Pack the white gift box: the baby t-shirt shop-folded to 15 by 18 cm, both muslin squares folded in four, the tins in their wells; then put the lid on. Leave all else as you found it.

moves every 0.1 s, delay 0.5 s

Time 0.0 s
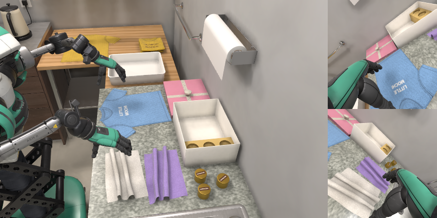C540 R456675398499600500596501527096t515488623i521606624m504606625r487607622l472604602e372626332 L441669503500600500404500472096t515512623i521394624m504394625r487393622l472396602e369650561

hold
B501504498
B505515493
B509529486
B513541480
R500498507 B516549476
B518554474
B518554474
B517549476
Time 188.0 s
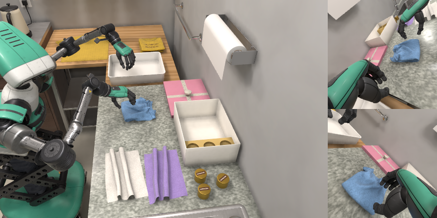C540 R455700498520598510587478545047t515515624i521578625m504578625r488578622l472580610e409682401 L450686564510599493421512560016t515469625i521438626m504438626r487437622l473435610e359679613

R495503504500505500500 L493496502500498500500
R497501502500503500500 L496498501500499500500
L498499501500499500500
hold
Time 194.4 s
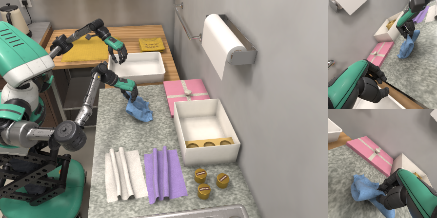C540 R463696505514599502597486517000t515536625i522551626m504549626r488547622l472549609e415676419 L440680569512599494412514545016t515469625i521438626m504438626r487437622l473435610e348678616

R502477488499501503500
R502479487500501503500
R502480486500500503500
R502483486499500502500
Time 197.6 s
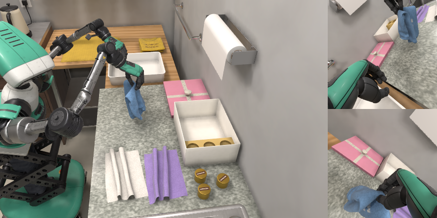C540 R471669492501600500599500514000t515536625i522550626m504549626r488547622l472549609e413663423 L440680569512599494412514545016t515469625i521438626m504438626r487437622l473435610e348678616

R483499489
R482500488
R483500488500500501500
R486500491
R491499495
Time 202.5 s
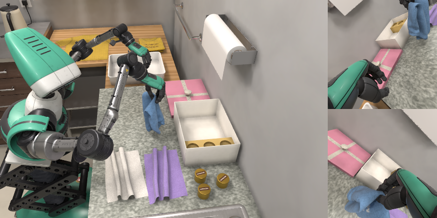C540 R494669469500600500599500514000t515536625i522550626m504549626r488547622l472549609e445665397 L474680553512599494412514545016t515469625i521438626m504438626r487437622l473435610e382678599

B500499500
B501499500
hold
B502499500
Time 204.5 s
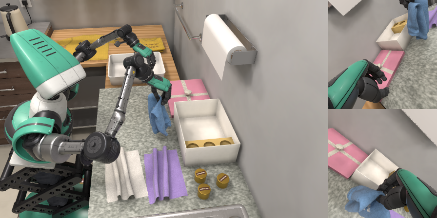C540 R500669466500600500599500514000t515536625i522550626m504549626r488547622l472549609e451665394 L480680550512599494412514545016t515469625i521438626m504438626r487437622l473435610e388678596

hold
hold
hold
hold
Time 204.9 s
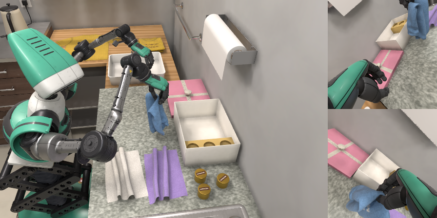C540 R498669467500600500599500513000t515536625i522550626m504549626r488547622l472549609e448665395 L477680551512599494412514545016t515469625i521438626m504438626r487437622l473435610e386678598

hold
hold
hold
hold
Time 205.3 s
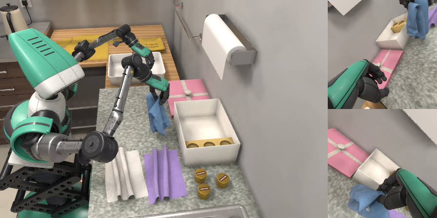C540 R498669467500600500599500514000t515536625i522550626m504549626r488547622l472549609e448665395 L477680551512599494412513545016t515469625i521438626m504438626r487437622l473435610e386678598

hold
hold
hold
hold
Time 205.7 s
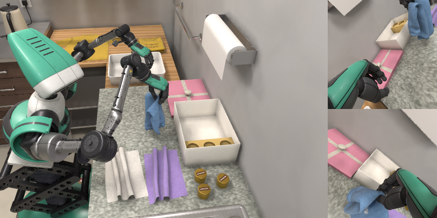C540 R497669467500600500599500514000t515536625i522550626m504549626r488547622l472549609e448665395 L477680551512599494412514545016t515469625i521438626m504438626r487437622l473435610e385678598

hold
B498501500
B496503500
B495503500
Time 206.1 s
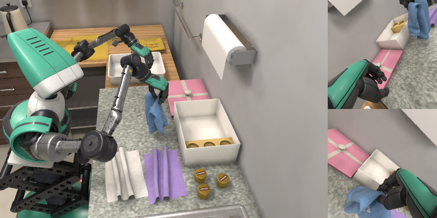C540 R497669468500600500599500514000t515536625i522550626m504549626r488547622l472549609e448665395 L477680551512599494412514545016t515469625i521438626m504438626r487437622l473435610e385678598

B497502500
B502499500
hold
hold
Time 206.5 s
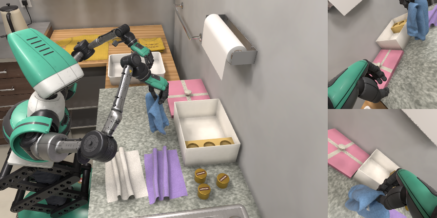C540 R497669468500600500599500514000t515536625i522550626m504549626r488547622l472549609e448665395 L477680551512599494412514545016t515469625i521438626m504438626r487437622l473435610e385678598

hold
hold
hold
hold
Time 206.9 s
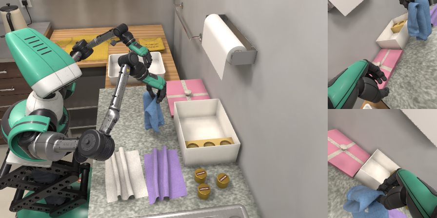C540 R495668468500600500599500514000t515536625i522550626m504549626r488547622l472549609e447665396 L475680552513599494412514545016t515469625i521438626m504438626r487437622l473435610e384678598

hold
hold
hold
hold
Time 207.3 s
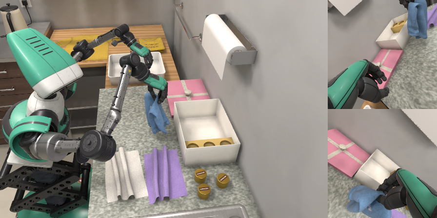C540 R496668468500600500599500514000t515536625i522550626m504549626r488547622l472549609e447665396 L476680552512599494412514545016t515469625i521438626m504438626r487437622l473435610e384678598

hold
hold
hold
hold
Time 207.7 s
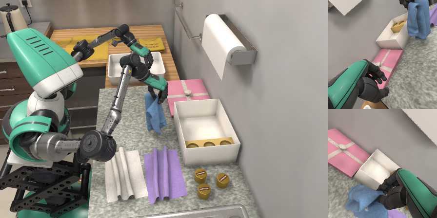C540 R497669468500600500599500514000t515536625i522550626m504549626r488547622l472549609e447665396 L476680551512599494412514545016t515469625i521438626m504438626r487437622l473435610e384678598

hold
hold
hold
hold
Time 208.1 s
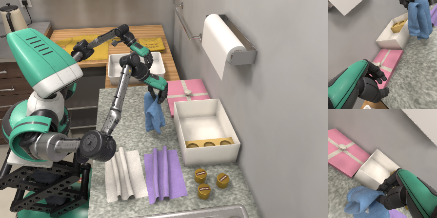C540 R496669468500600500599500514000t515536625i522550626m504549626r488547622l472549609e447665396 L476680551512599494412514545016t515469625i521438626m504438626r487437622l473435610e384678598

hold
hold
hold
hold
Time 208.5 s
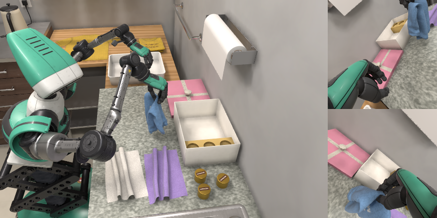C540 R496669468500600500599500514000t515536625i522550626m504549626r488547622l472549609e447665396 L476680551512599494412514545016t515469625i521438626m504438626r487437622l473435610e384678598

hold
hold
hold
hold
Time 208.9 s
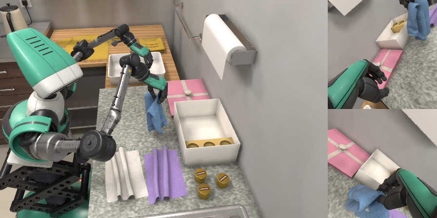C540 R496669468500600500599500514000t515536625i522550626m504549626r488547622l472549609e447665396 L476680551512599494412514545016t515469625i521438626m504438626r487437622l473435610e384678598

hold
hold
hold
hold
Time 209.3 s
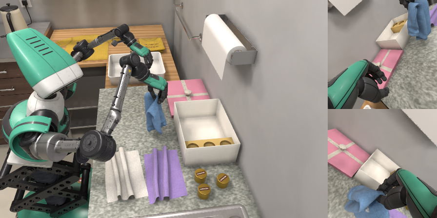C540 R496669468500600500599500514000t515536625i522550626m504549626r488547622l472549609e447665396 L476680551512599494412514545016t515469625i521438626m504438626r487437622l473435610e384678598

hold
hold
hold
hold
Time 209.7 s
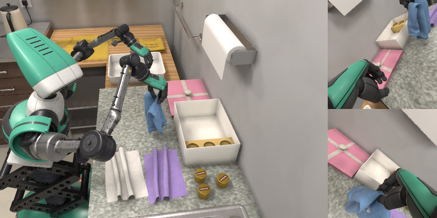C540 R496669468500600500599500514000t515536625i522550626m504549626r488547622l472549609e447665396 L476680551512599494412514545016t515469625i521438626m504438626r487437622l473435610e384678598

hold
hold
hold
hold
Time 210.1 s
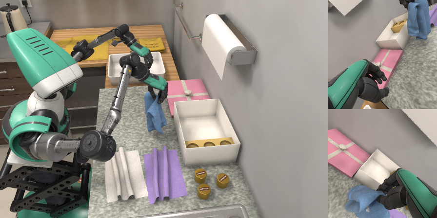C540 R496669468500600500599500514000t515536625i522550626m504549626r488547622l472549609e447665396 L476680551512599494412514545016t515469625i521438626m504438626r487437622l473435610e384678598

hold
hold
hold
hold
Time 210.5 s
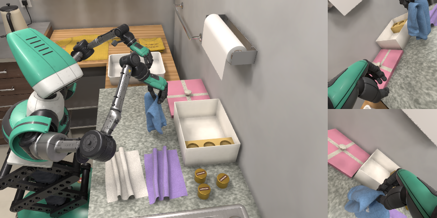C540 R496669468500600500599500514000t515536625i522550626m504549626r488547622l472549609e447665396 L476680551512599494412514545016t515469625i521438626m504438626r487437622l473435610e384678598

R502500500
R504500499
R507500499500500499500
R510499499
